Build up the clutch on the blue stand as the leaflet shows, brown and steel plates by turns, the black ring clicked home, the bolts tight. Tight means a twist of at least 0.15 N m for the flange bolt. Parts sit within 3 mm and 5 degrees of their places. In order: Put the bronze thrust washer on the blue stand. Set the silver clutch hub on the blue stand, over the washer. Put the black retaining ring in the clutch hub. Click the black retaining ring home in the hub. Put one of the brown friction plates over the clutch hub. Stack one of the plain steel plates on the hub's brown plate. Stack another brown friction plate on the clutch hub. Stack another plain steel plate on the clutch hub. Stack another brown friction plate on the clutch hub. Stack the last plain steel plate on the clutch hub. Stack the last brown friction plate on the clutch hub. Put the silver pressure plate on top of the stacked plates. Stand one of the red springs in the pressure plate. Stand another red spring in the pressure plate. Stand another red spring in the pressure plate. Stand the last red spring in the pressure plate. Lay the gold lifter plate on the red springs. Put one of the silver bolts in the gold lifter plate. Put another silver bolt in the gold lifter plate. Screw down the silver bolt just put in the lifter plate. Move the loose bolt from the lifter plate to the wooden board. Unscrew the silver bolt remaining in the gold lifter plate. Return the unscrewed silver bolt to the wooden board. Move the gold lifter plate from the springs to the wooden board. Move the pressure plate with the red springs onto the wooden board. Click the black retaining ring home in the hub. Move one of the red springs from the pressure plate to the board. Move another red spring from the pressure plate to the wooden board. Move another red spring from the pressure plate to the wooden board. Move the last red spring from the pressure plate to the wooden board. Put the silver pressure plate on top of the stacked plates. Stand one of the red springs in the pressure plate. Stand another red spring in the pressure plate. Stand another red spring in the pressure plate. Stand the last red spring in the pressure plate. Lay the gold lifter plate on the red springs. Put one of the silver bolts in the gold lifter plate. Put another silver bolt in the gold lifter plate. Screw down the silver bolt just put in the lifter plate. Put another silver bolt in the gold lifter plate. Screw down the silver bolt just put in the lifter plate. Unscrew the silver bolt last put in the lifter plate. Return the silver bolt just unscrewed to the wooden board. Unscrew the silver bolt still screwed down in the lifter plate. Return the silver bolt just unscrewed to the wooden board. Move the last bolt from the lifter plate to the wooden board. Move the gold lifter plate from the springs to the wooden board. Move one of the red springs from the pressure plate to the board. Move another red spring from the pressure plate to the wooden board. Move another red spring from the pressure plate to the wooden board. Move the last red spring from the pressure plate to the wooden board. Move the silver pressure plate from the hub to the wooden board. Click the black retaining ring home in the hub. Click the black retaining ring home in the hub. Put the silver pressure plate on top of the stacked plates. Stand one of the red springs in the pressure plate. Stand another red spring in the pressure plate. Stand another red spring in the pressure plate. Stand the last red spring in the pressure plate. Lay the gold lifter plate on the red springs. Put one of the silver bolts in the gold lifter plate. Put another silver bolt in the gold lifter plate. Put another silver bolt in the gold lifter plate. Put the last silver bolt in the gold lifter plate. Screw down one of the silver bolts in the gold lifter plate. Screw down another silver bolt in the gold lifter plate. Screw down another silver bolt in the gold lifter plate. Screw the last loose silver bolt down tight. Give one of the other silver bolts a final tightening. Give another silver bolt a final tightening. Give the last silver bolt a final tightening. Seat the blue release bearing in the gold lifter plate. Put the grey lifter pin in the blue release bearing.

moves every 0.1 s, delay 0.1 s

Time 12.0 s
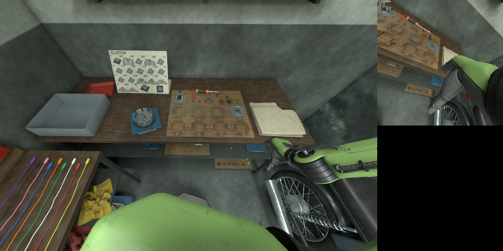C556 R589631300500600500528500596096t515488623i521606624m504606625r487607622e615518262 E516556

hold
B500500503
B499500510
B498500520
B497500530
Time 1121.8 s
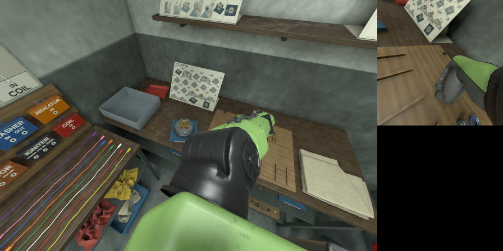C552 R590684391487599497480500598001t518534606i519557608m506544570r490540561e569595322 E434552

hold
Rm500501498r500501499
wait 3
R499498499
R499492499e500493500
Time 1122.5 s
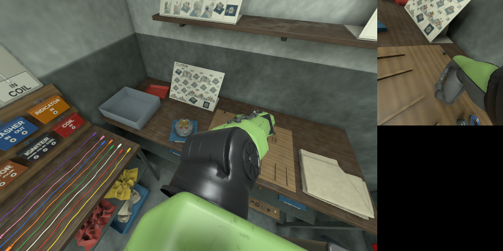C552 R590684391487599497480500598001t518534606i519557608m506544566r490541559e569595322 E434552

R500487500e500488500
R500487500e500488500
R500493499
R500498499
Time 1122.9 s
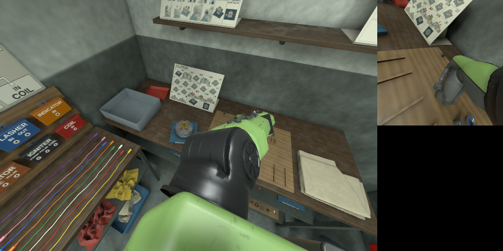C552 R590684391487599497480500598001t518534606i519557608m506544566r490541559e569595322 E434552

R500500500
hold
hold
hold
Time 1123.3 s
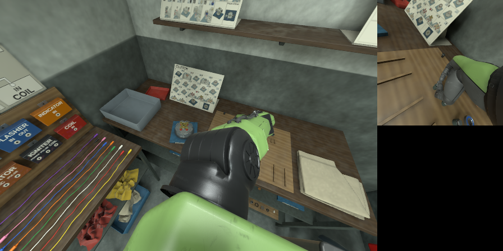C552 R590684390487599497480500598001t518534606i519557608m506544566r490541559e569594322 E434552

hold
hold
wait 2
R500495499500497500500
R499491499500494500500
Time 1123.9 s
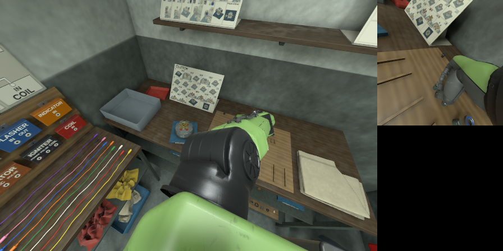C552 R590684390487599497479500598001t518534606i519557608m506544566r490541559e569594322 E434552

R496488501500490499500
R491487502500487499500
R485487503500484500500
R479487503500482500500
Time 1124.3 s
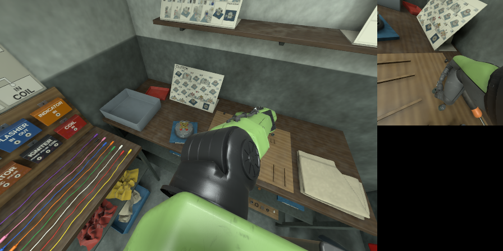C552 R588679391489599495463501593001t518534606i519557608m506544566r490541559e569592324 E434552

R474487505500482500500
R471487505500482500500
R468487505500482501500
R467487504500482501500
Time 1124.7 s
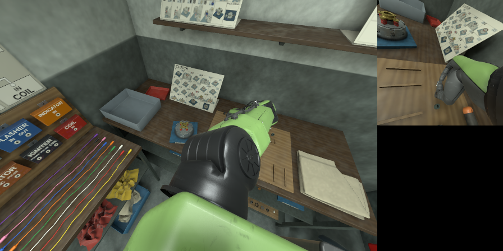C552 R576673393491599492439501579001t518534606i519557608m506544566r490541559e570586328 E434552

R466487503500482500500
R464487503500482500500
R463486503500482501500
R462485502500482501500
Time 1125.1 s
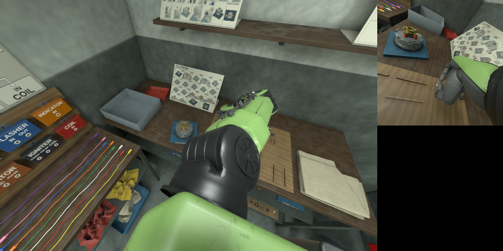C552 R561668395493599490420500560001t518534606i519557608m506544566r490541559e568579333 E434552

R462485501500482501500
R461484500500482501500
R461484500500482500500
R460483499500482500500
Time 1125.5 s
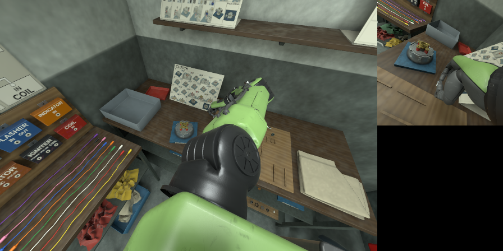C552 R545662395495599488407500536001t518534606i519557608m506544566r490541559e563571339 E434552

R459483498500482501500
R459482497500482501500
R459481496500482501500
R459481495500482500500
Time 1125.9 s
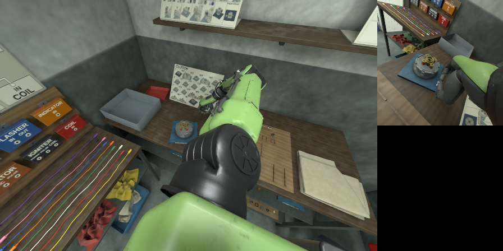C552 R527654395498599487400499509001t518534606i519557608m506544566r490541559e555564346 E434552

R459480494500482500500
R459479493500482500500
R458479492500482501500
R459479491500482501500
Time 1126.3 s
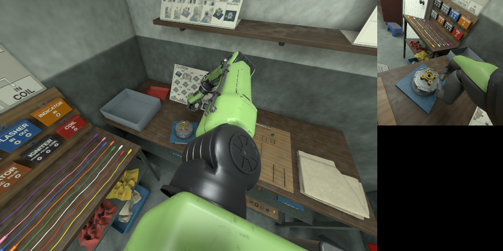C552 R510646392501599487402499482001t518534606i519557608m506544566r490541559e544556351 E434552

R463480492500483501500
R467482492499486500500
R475486494499489500500
R482489495500492500500
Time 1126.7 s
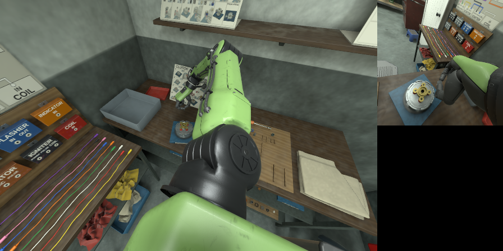C552 R494638389504599487409499459001t518534606i519557608m506544566r490541559e532549354 E434552

R489493496500495501500
R494496497500497501500
hold
R499499500
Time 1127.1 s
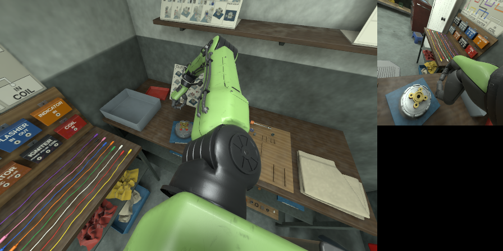C552 R490635388505599488412498453001t518534606i519557608m506544566r490541559e528546355 E434552

hold
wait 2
R500503500e500503500
R500510500e500510500
R500517500e500517500
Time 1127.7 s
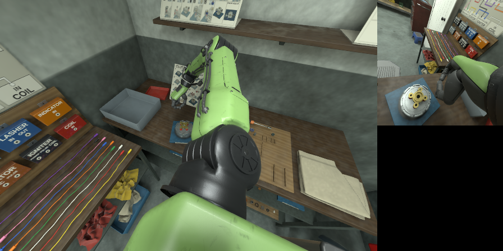C552 R490635388504599488412498453001t518534606i519557608m506544566r490541559e528545355 E434552

R500523500e500521500
R500528500e500523500
R500528500e500523500
R499524501t502503499m500500499r500501499e500522500
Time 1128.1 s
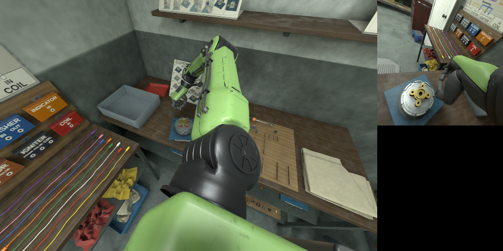C552 R490637387505599488412498453001t518534606i519557608m506544566r490541559e528545355 E434552

R499522501e499522500
R499522501e499522500
R499524501e500522500
R499523501e500522500
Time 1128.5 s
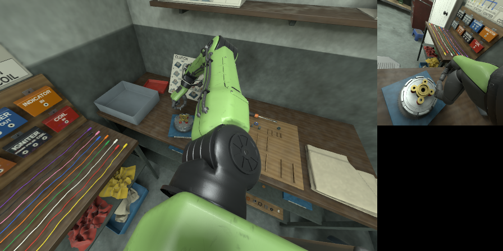C552 R490636388505599488412499453001t519534606i519557608m506544565r490542558e528545355 E434552

R500522501e500522500
R500519501e499521500
R500514501e499517500
hold
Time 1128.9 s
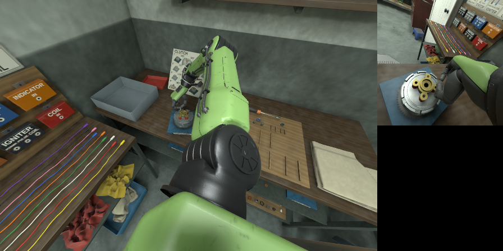C552 R490636388504599488412498453001t519534606i519557608m506544565r490542558e528545355 E434552

hold
hold
Rt500503499
hold
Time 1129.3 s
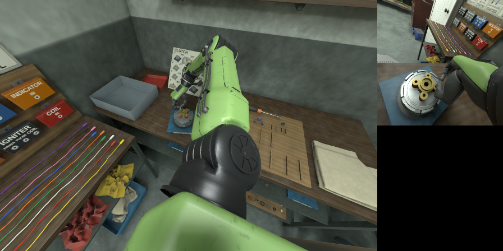C552 R490635388504599488412498453001t519534606i519557608m506544565r490542558e528546355 E434552

hold
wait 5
R499500500
R499500500500501500500
hold
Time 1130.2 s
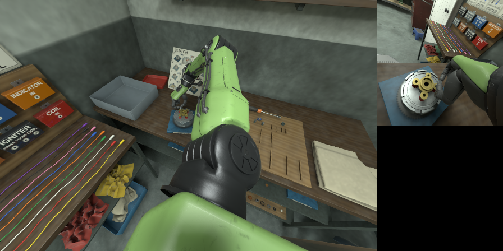C552 R490635388504599488412498453001t519534606i519557608m506544565r490542558e528546355 E434552

R500500500
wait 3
R500501500
R500502500
R500503500
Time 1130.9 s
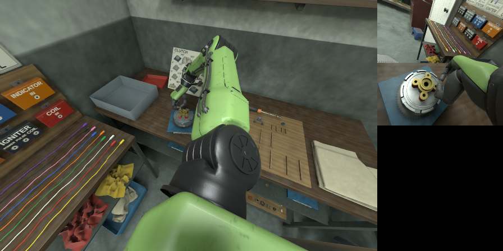C552 R490635388504599488411498454001t519534606i519557608m506544565r490542558e528546355 E434552

R499503500
R499503500
R500504499
R500504499t499503499
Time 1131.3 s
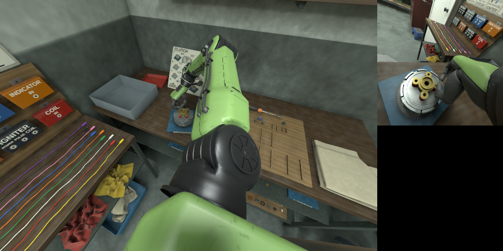C552 R490635388504599488411498454001t519534606i519557608m506544565r490542558e528546355 E434552

R500505500e499505500
R500504500
R500503500
R500502500
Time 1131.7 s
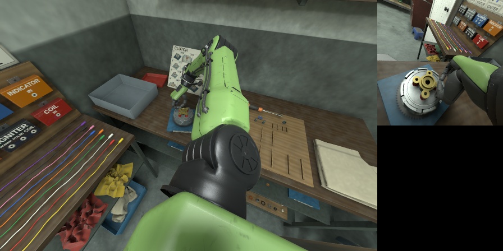C552 R490635388504599487411498454001t518534606i519557608m506544565r490542558e528546355 E434552

hold
hold
R499500500
hold
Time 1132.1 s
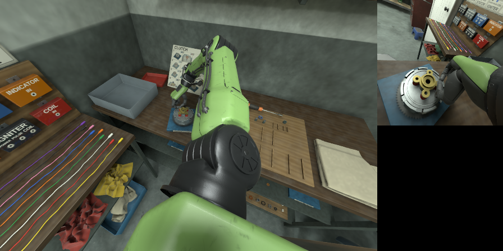C552 R490635388504599487411498454001t518534606i519557608m506544565r490542558e528546355 E434552

hold
hold
Rt500501500i500498499
Rt500501500i500499500
Rt500499500i500501500
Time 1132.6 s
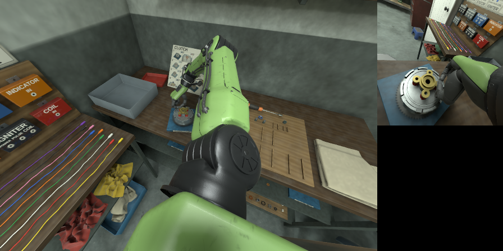C552 R490635388504599488411498454001t518534606i519557608m506544565r490542558e528546355 E434552

Rt500497500i500503500
Rt500495501i500505500
Ri499506500m500500502r500499502
Rt500498500m500499505r500499505
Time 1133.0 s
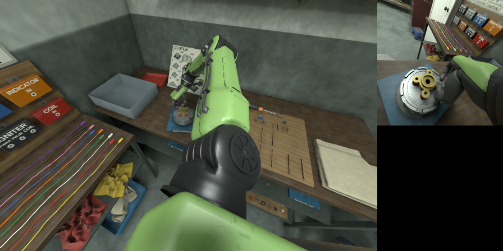C552 R490635388504599488411498454007t518530607i519560608m506544565r490542558e528546355 E434552

Rt500500499m500500506r500499505
Ri500501500m500500505r500499505
Rm500500502
Rm500500502r500499502
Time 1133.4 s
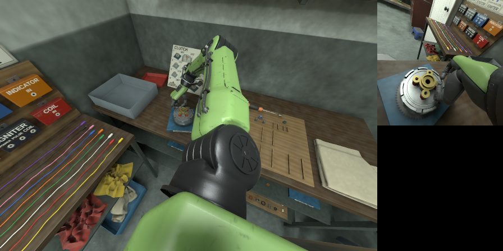C552 R490635388504599488411498454009t518529606i518564608m506544572r490541564e528546355 E434552

Rm500500502r500500501
Rr500500501
R500498500
R500492500m500500501e500492500
R500485500e500484500
R500483499e500481500
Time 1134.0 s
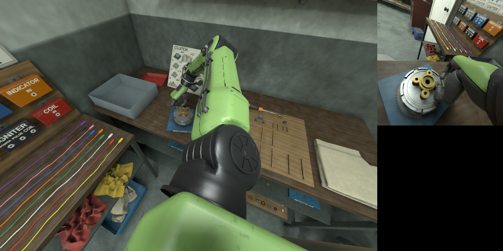C552 R490635388504599487411498454009t518529606i518564608m506544574r490540566e528546355 E434552

R500487498e500486500
R500494499e500493500
hold
hold
